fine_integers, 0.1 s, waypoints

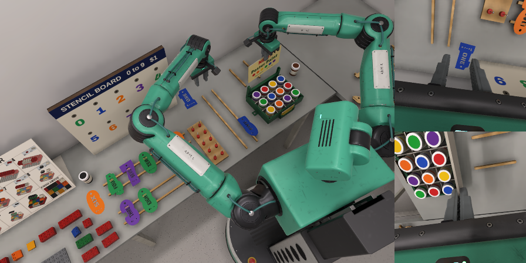R 632 -176 228, -3 -8 -100, 98 17 -4, 2. L 643 135 236, 1 0 -100, -17 99 -1, 34. Base. Camera -45 404 1221, 43 -14 -89, -42 -90 -7
63165,-17612,22837,19961,23803,-1235,181,64292,13542,23582,-2648,31221,-73,3393,0,0,0

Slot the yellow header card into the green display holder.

62166,-17747,23167,19819,23547,-955,0,64313,13586,23564,-2648,31217,-72,3393,-2,23,0
